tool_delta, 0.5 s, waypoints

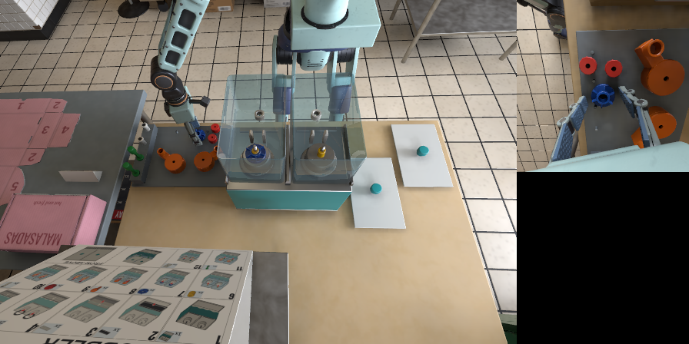R -284 745 507, 0 100 0, 21 0 -98, 72. Base. Camera 780, -7 91 41, 100 7 0

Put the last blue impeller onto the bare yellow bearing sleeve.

R500500503500500500460 B500500500
